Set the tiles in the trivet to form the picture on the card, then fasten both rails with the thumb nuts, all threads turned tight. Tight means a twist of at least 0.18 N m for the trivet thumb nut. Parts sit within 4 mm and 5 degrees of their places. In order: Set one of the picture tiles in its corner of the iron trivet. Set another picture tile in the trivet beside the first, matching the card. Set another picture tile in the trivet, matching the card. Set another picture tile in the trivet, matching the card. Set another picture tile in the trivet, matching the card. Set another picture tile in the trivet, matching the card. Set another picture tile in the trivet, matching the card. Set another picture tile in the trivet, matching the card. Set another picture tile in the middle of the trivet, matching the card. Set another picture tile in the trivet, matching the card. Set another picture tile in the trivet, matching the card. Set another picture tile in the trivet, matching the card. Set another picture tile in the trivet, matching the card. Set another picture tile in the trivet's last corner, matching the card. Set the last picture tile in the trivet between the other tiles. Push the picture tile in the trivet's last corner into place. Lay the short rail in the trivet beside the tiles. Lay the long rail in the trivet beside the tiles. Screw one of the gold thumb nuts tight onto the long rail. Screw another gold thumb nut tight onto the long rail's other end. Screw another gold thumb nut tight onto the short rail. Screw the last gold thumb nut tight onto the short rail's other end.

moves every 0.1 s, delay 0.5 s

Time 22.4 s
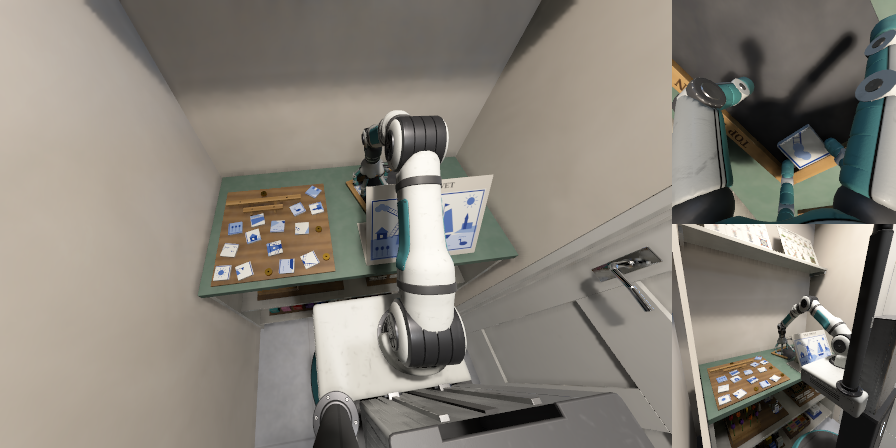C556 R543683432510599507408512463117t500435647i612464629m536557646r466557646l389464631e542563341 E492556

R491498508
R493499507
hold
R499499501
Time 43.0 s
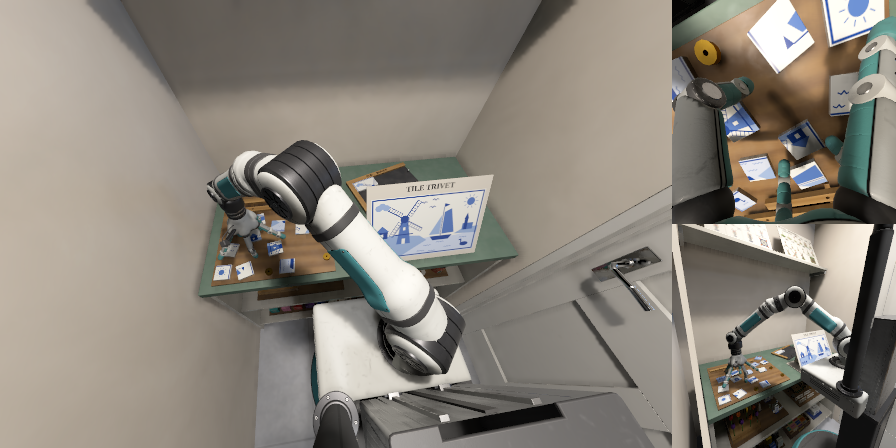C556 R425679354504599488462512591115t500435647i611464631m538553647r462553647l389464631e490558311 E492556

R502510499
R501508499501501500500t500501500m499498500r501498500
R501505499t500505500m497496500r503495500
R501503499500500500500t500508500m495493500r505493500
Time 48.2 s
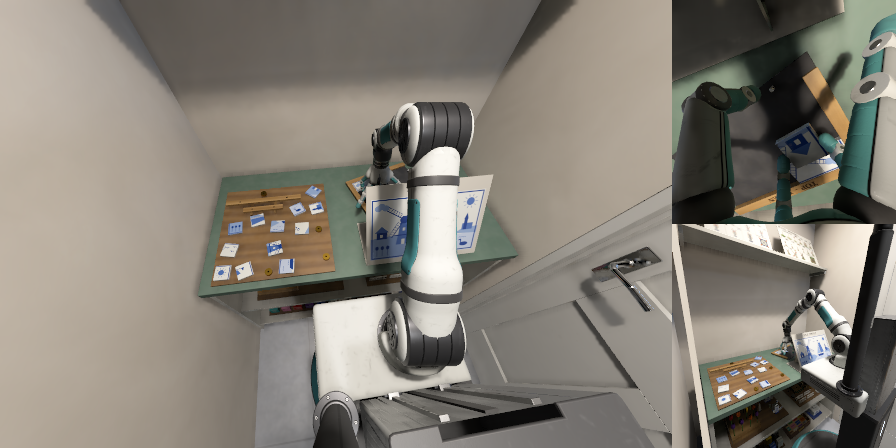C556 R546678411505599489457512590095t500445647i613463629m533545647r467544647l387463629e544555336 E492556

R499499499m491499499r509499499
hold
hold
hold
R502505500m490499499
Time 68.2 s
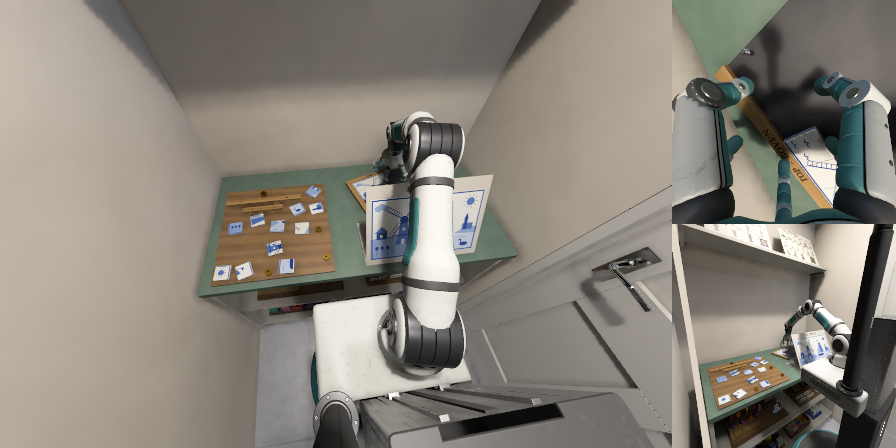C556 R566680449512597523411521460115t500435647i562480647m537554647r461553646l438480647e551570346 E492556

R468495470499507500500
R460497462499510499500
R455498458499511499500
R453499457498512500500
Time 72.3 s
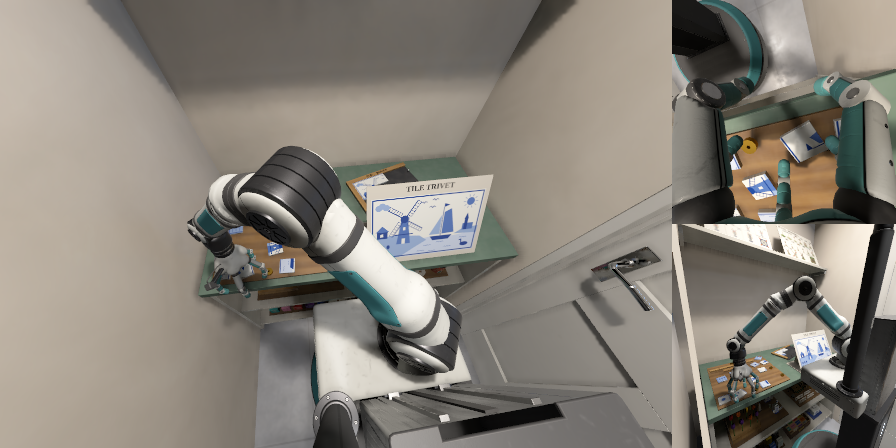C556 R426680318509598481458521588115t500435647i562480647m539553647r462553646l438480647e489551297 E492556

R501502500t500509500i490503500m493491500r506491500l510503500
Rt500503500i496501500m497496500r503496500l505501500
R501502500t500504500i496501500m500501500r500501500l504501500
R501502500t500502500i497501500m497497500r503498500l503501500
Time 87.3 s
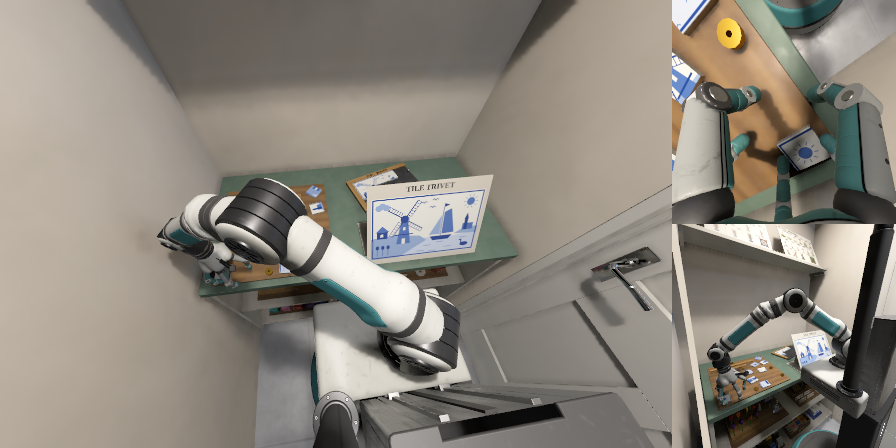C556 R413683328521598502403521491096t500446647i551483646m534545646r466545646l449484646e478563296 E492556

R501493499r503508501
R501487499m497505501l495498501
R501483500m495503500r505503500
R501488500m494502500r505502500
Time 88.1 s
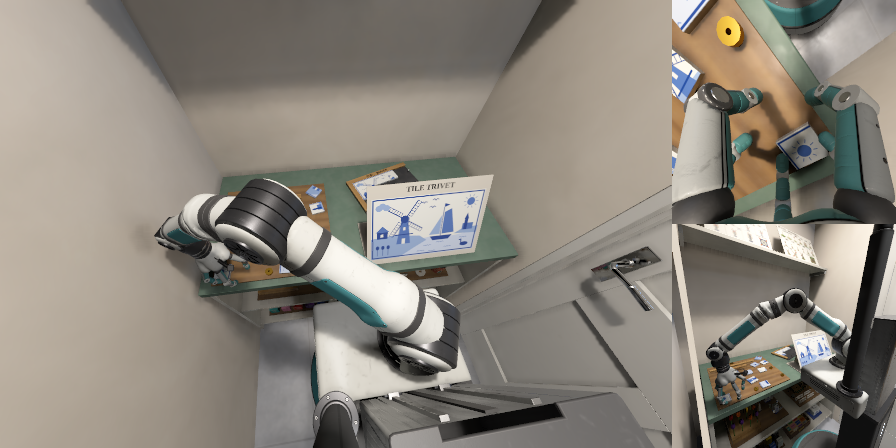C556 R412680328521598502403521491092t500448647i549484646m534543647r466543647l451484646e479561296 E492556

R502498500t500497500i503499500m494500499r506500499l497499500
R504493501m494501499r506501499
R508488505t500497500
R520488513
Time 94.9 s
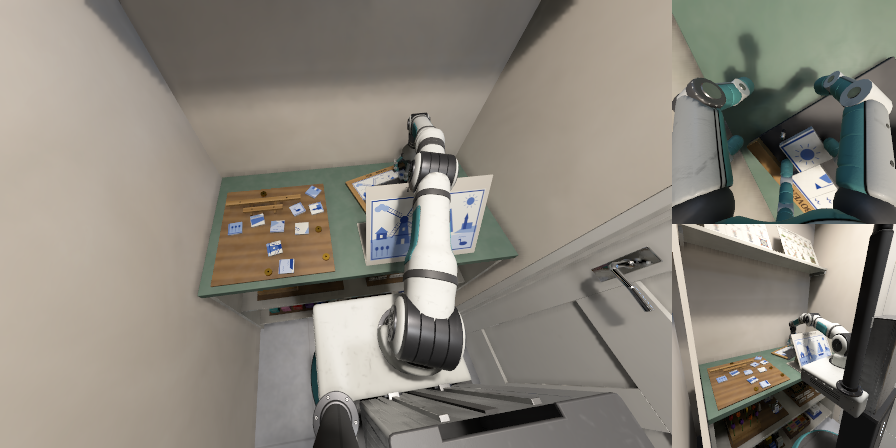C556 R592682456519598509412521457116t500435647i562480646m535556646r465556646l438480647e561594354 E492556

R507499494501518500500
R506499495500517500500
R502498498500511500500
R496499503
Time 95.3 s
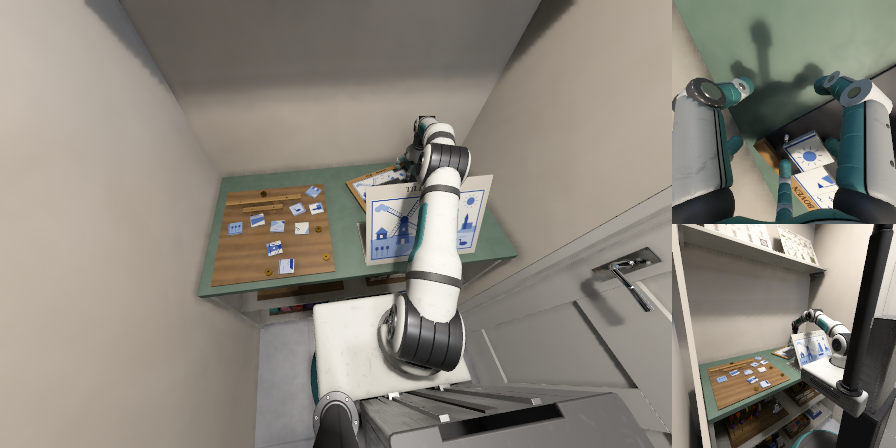C556 R595681456513597521409520465116t500435647i562480646m537555646r462554646l438480647e564584350 E492556

R492499507
R490499509
R491499508
R493499506
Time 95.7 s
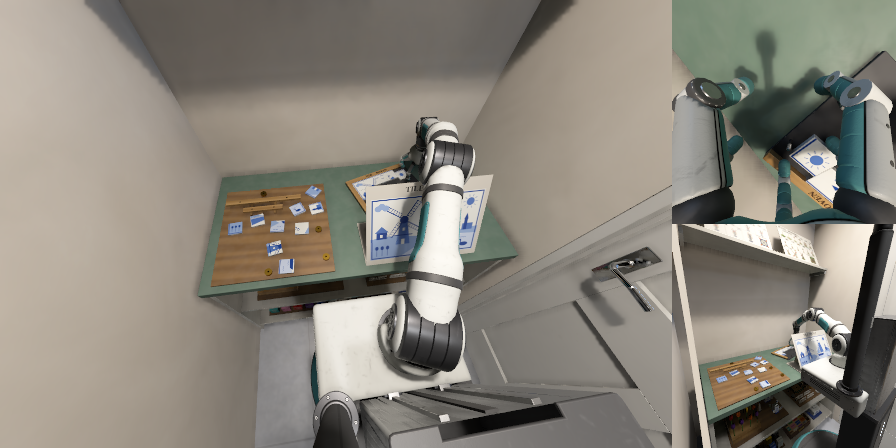C556 R598681455518597518403520487115t500435647i562480646m539554646r462553646l438480647e564585350 E492556

R495499503
hold
R499498500m498501501
hold
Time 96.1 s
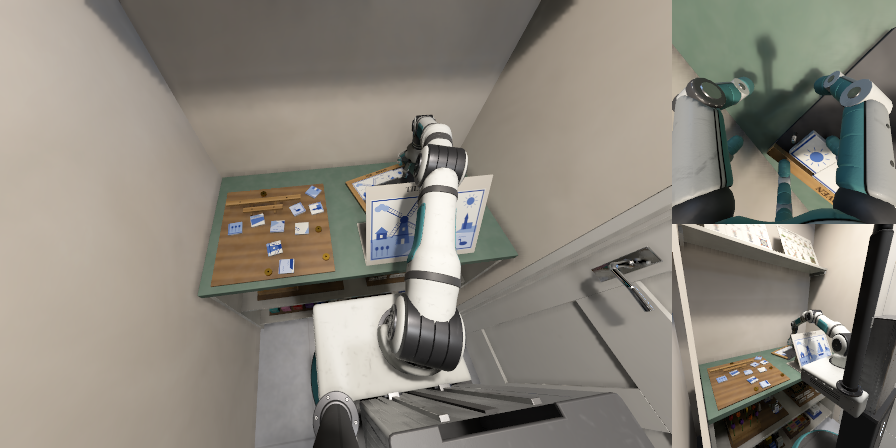C556 R594681458518597518403520487115t500435647i562480646m539553646r462553646l438480647e563589352 E492556

hold
R502499497m497501500
R504498495m496502500
R504494495
R502491497m499500500
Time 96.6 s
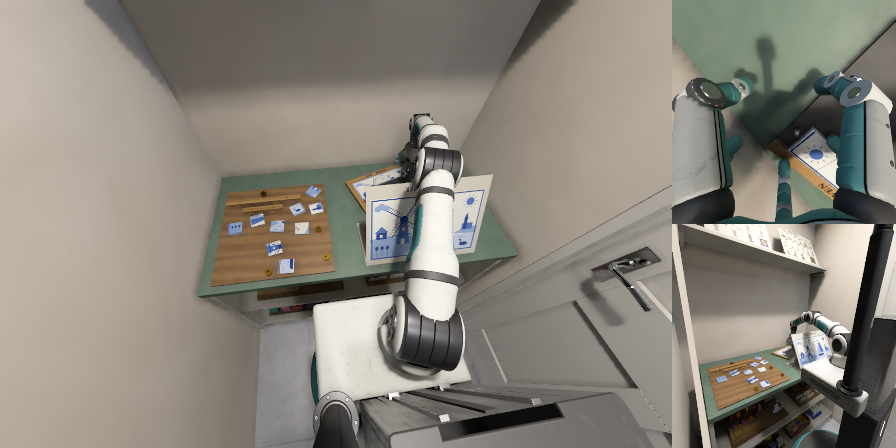C556 R593681460518597518403520486115t500435647i562480646m540552647r462553646l438480647e562591353 E492556

R501489498m501499500
R499487498
R491487494
R481491489500501500500
R466493483500504500500
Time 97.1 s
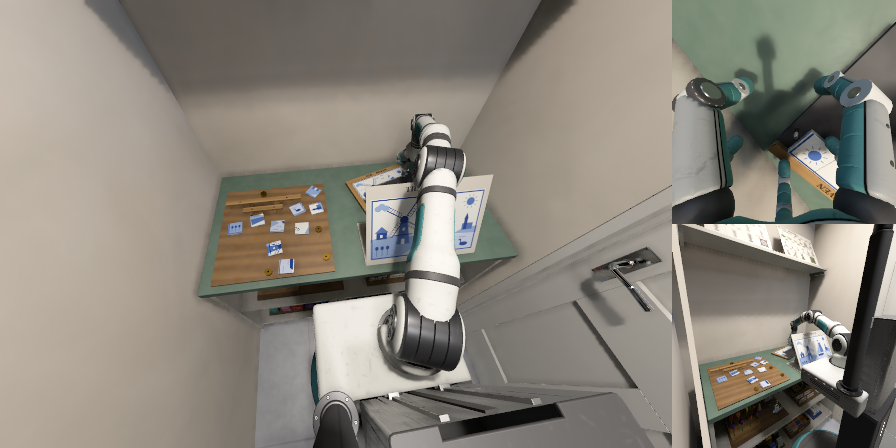C556 R594680458518597518403520487115t500435647i562480646m537554647r462553646l438480647e562588352 E492556

R453496477499508500500
R444497473499510500500
R441498470498511500500
R440498470498512500500
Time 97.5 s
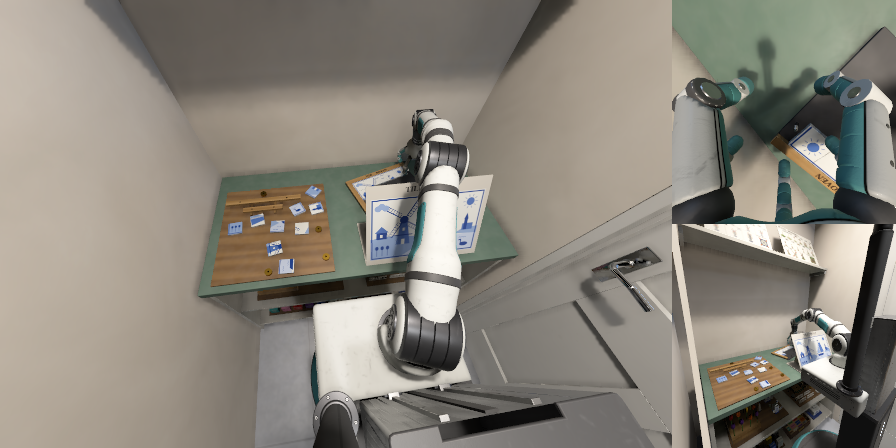C556 R591675457518597518403520487115t500435647i562480646m538553647r462553646l438480647e560581350 E492556

R440499470498512500500
R441499470498513501500
R441499471498514501500
R441499471498515501500
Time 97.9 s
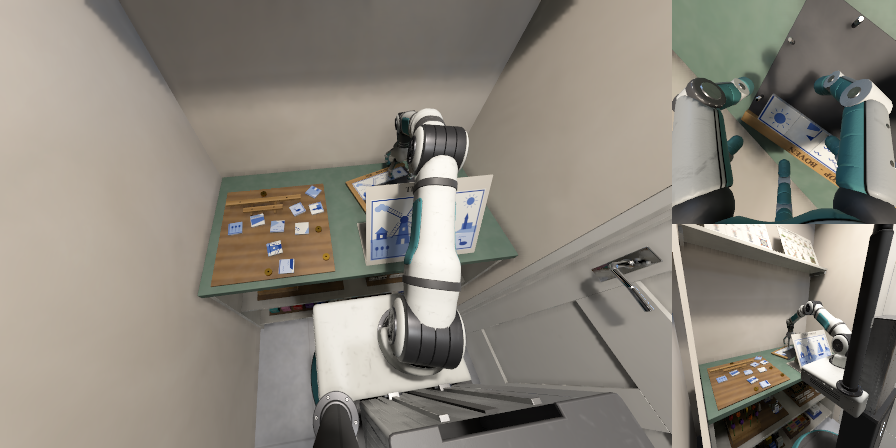C556 R571674447520597515402520499115t500435647i562480646m538553647r462553646l438480647e549568344 E492556

R441499471498515501500
R442498471498515501500
R442499470498516501500
R441499471498516501500
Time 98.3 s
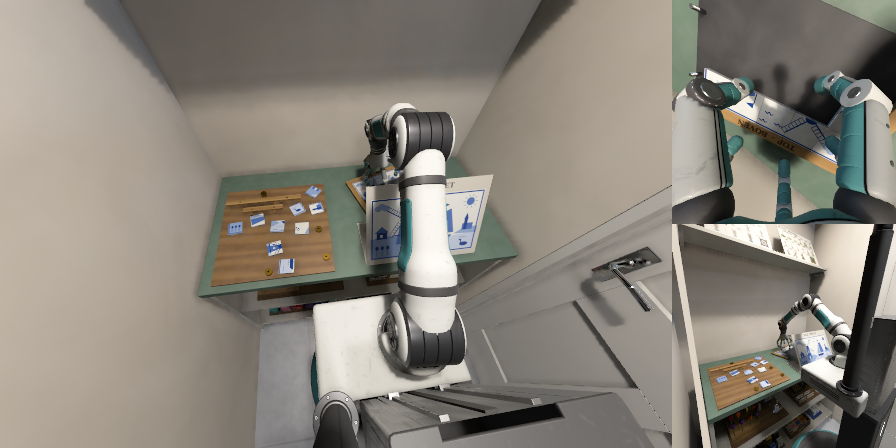C556 R545673433522597509404520517115t500435647i562480646m538553647r462553646l438480647e537561339 E492556

R441499471498516502500
R442499471498516502500
R442499471498516502500
R442499471498517502500
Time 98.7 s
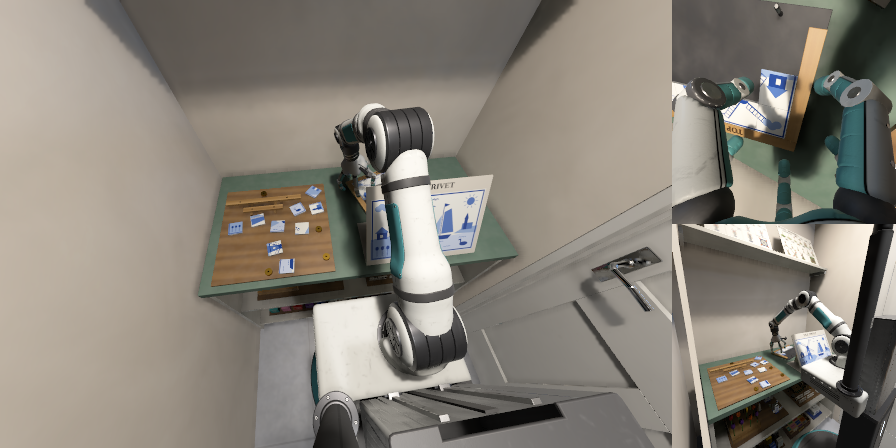C556 R519673421523597501410521538115t500435647i562480646m538553647r462553646l438480647e526558335 E492556

R442499471499517502500
R442499471499516502500
R442499470498515502500
R442498471499515502500
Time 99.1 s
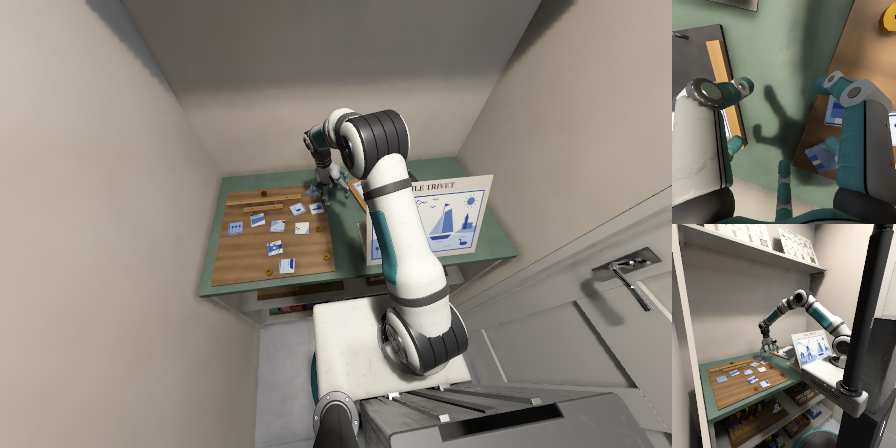C556 R493673408521598494422521559115t500435647i562480646m538553647r462553646l438480647e515559332 E492556

R442499471499515502500
R442499471499514502500
R442499471499513502500
R442499471499513502500
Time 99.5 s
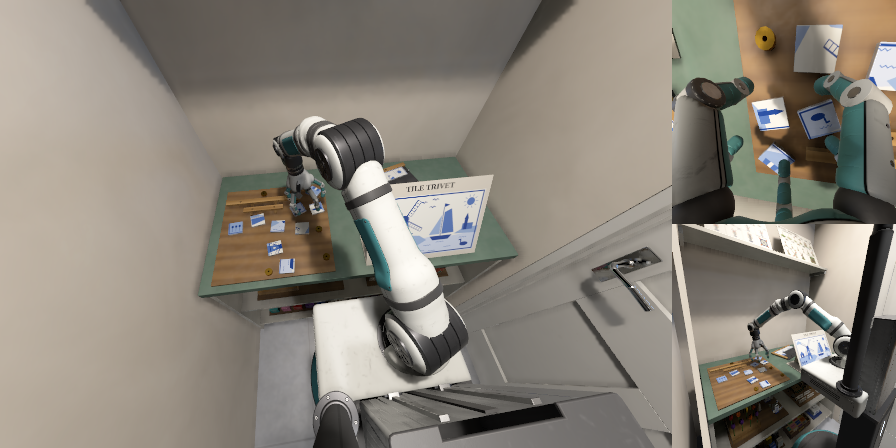C556 R467673395517598487438520576115t500435647i562480646m538553647r462553646l438480647e504562328 E492556

R443500470499513502500
R443501471499512502500
R446501472500510502500
R456503477500507502500
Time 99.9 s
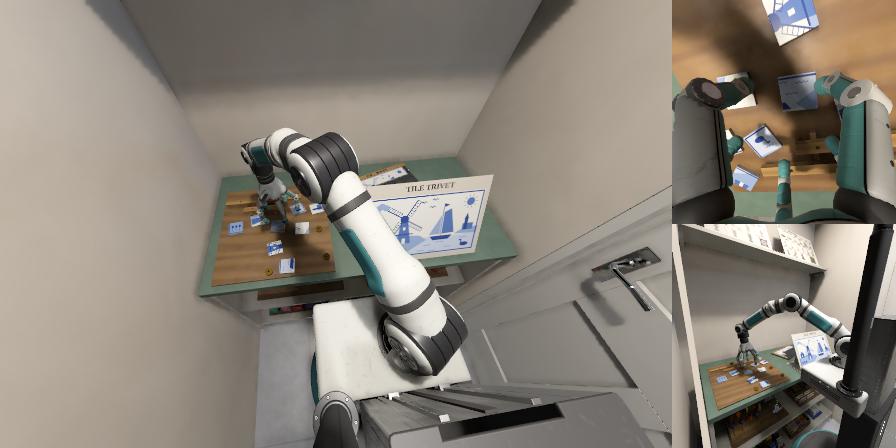C556 R441673382512598483456521587115t500435647i562480646m538553647r462553646l438480647e494567324 E492556

R469504483500505502500
R483506491500504501500
R493507496500502501500
hold
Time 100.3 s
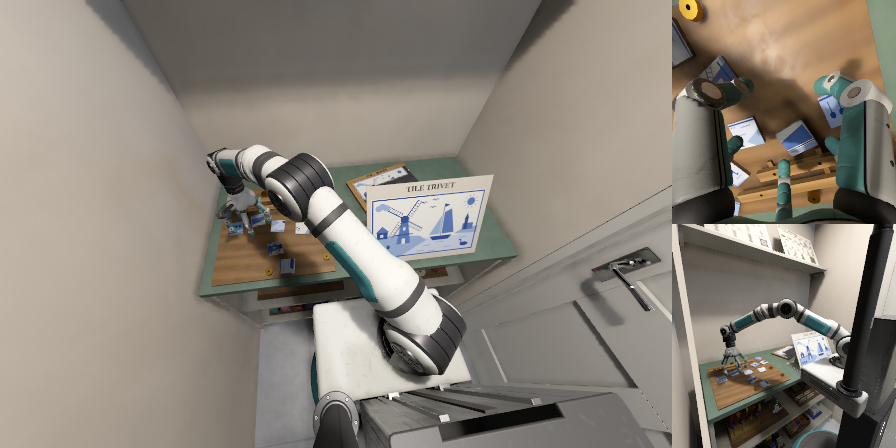C556 R415674369507598480473521594115t500435647i562480646m538553647r462553646l438480647e483577320 E492556

R501500499
hold
hold
hold
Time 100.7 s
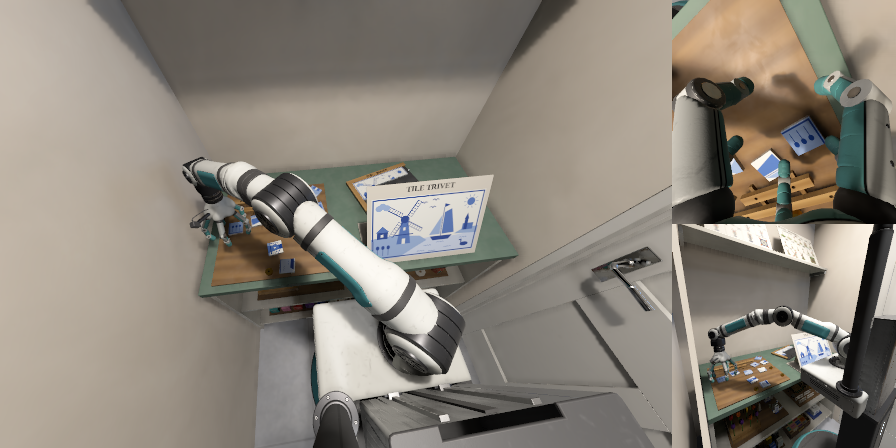C556 R403676363505598480480521596115t500435647i562480646m538553647r462553646l438480647e479583318 E492556

hold
R502499500
R503499500
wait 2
R501498499
hold
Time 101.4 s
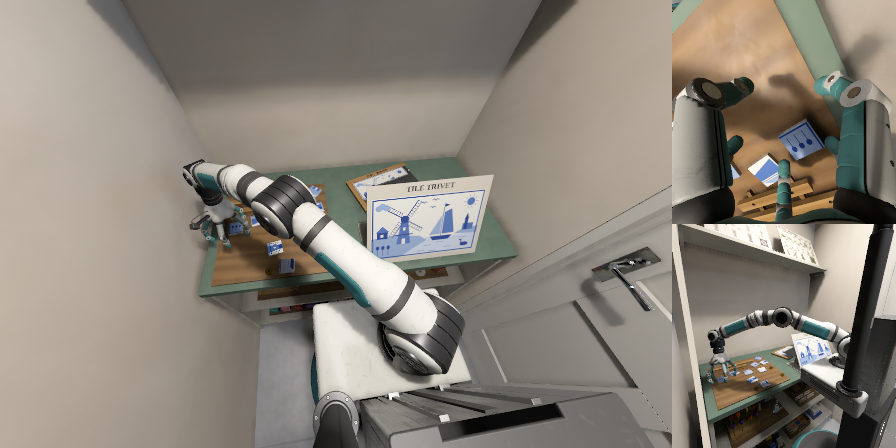C556 R403677363504598480480521596115t500435647i562480646m538553647r462553646l438480647e479583318 E492556

R501502498
R502508498
R502510498
R501509499
R501506499t500503500i496501500m498497500r502496500l503501500
R501504499t500507500i493502500m496494500r504493500l507502500
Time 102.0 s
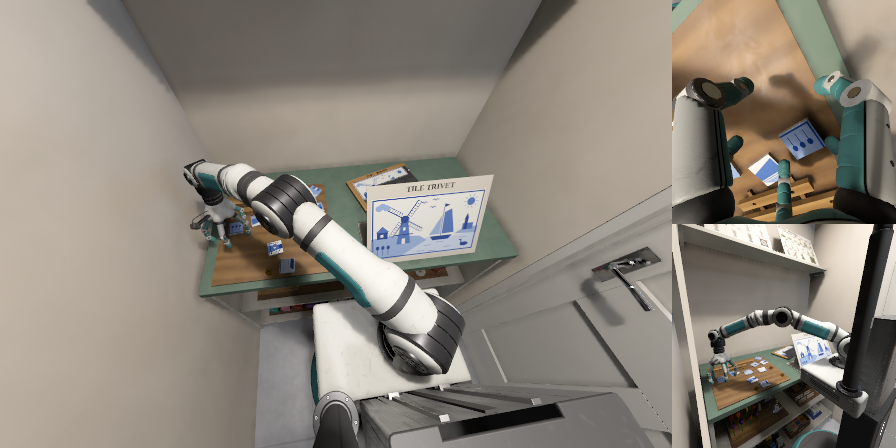C556 R403677363504598480480521596115t500435647i562480646m538553647r462553646l438480647e479583318 E492556

R501502499t500510500i490503500m495492500r506491500l510503500
R501501499t500509500i490504500m494491500r503495500l510503500
R501500500t500503500i495502500m497496500r503496500l505501500
R501500501t500504500i496502500m500502500r500501500l504501500
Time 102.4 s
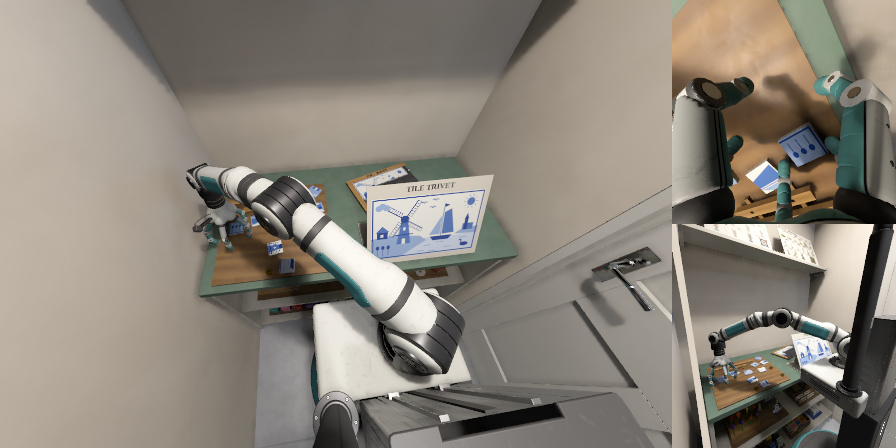C556 R403682363504598480480521596115t500435647i562480646m538553647r462553646l438480647e478585319 E492556

R501500501t500502500i497501500m497497500r504496500l504501500
R501501501t500507499i490503499m492491499r509491499l510503499
R501501501t500511498i484505497m488485497r513485497l516505496
Ri485505497m488486497l514505497
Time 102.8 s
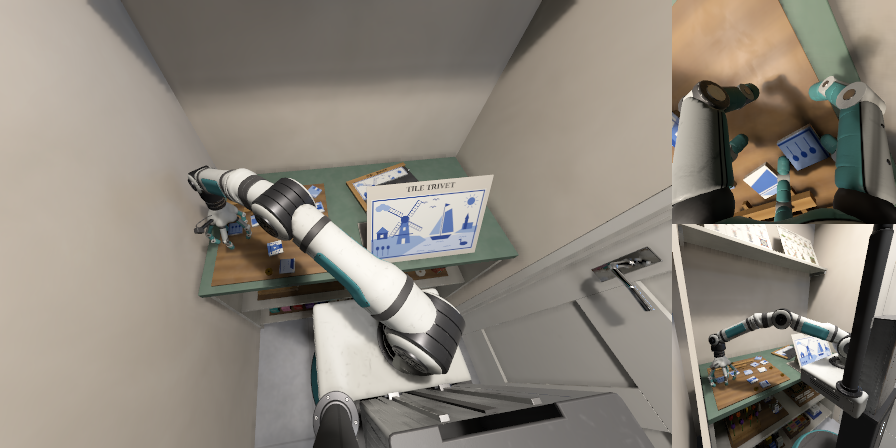C556 R403683363504598480480521596097t500445647i552483646m534545647r465546646l448483647e478585319 E492556

R502498499t500496501i507498501m497503500r503503501l493498501
R501494499m497508501r501506502
R501489500m497510501r501508501
R501484499m496506500r504505500
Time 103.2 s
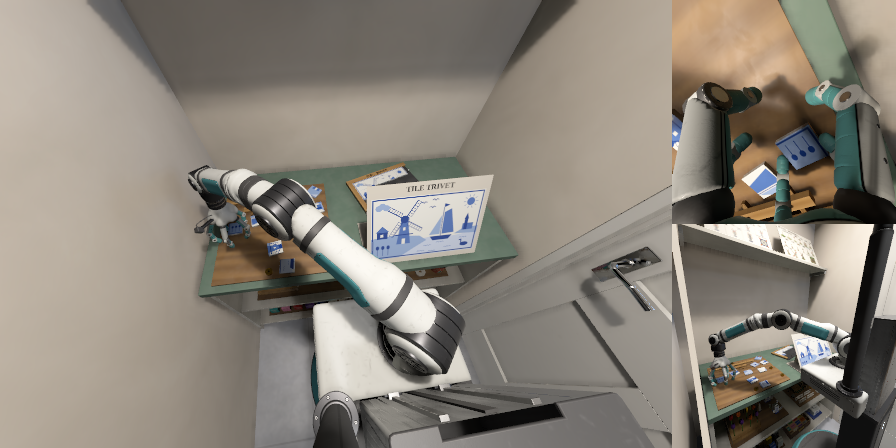C556 R403683364504598480480520596088t500450646i546485646m533541647r467541646l455485646e478586319 E492556

R502485499m496503500r505504500
R501491499m495501500r506502500
Rr507501500
Rm494499500r507499500
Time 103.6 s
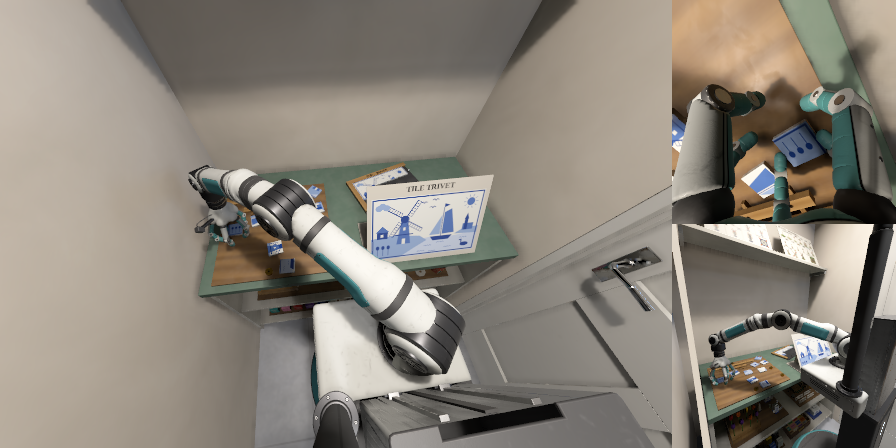C556 R403683364504598480480521596089t500449647i546485646m533541647r466541647l454485646e478586319 E492556

Rm493498499r507498499
Rm493497499r508497499
R503496500t500496500i503499500m494499499r506500499l496499500
R506491501
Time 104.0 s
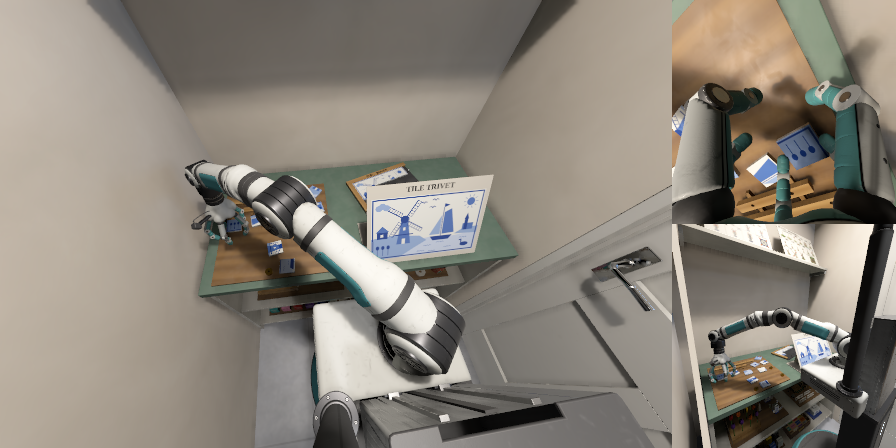C556 R403678364504598480480521596094t500448647i549484646m533546647r466545647l451484646e479584319 E492556

R515488504t500497500i503499500
R528490508500499500500r506499499
R542492512
R553494516500498500500r506498499
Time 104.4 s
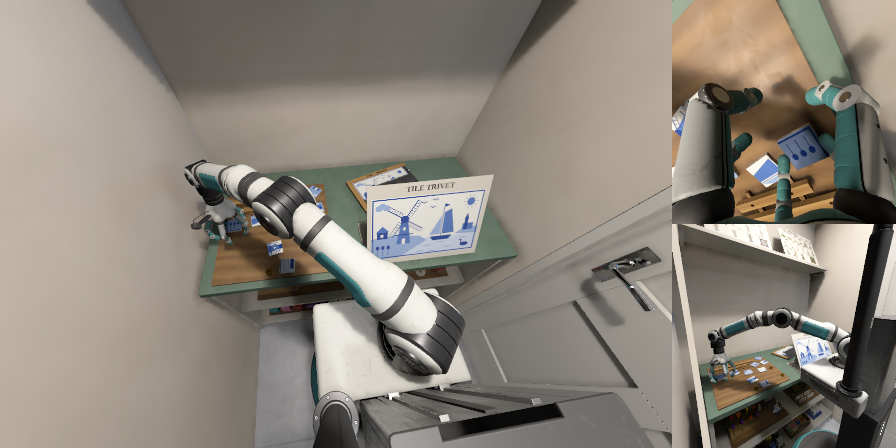C556 R403678364504598480480521596094t500448647i549484646m533545647r467545647l451484646e479583319 E492556

R559496519500497500500m493499499
R560498519r506498499
R560498519500498499500r506498499
R560498519500497499500m493498500
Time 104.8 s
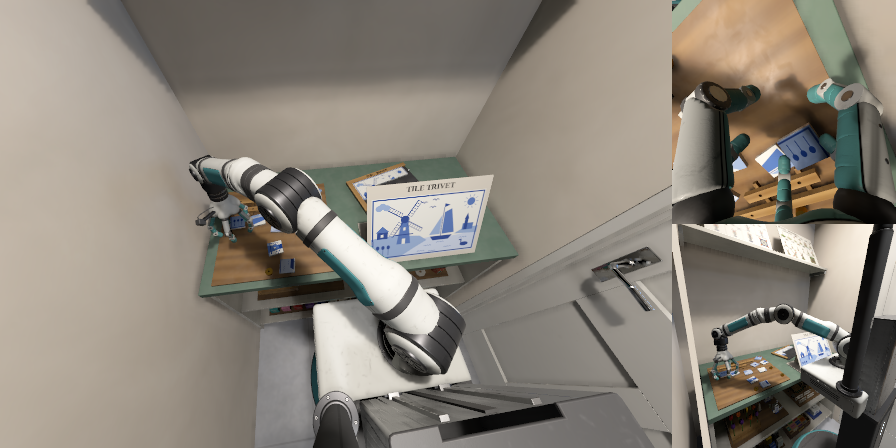C556 R412675367504598480479521595097t500445647i552483646m534546647r467546647l448483646e485574320 E492556

R560498519500496500500r506498500
R560499519501496500500
R560499518501497499500m492498500r506498500
R560499518500497499500r507497500
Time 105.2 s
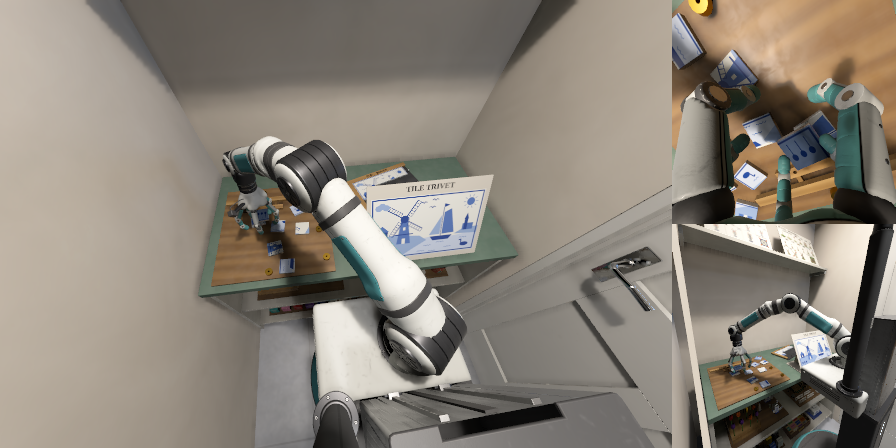C556 R437674375504598480476521595096t500445647i553483646m533546646r467546646l448483646e497562323 E492556

R561499518500497499500
R561498517500497499500
R561498516500497500500
R561499514500497500500
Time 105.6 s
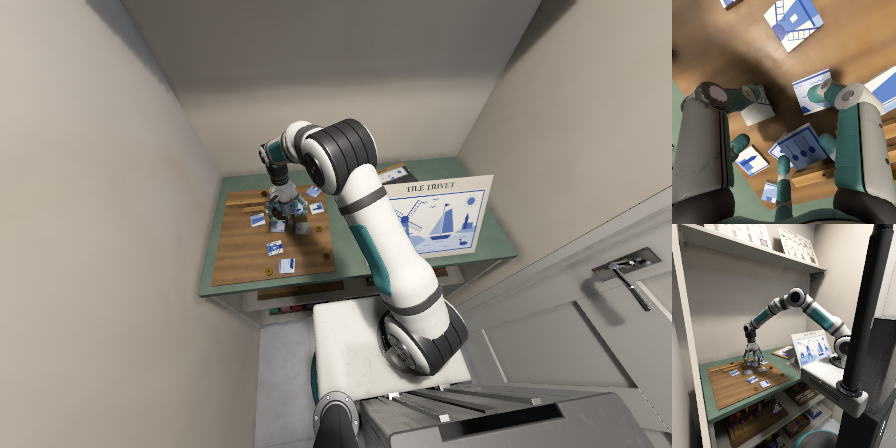C556 R462674384505598480471520593096t500445647i553483646m533545647r467546646l447483646e509556326 E492556

R562499512500497499500m492499499
R562499510501497499500r508498499
R562499507501497500500
R563499505500497500500
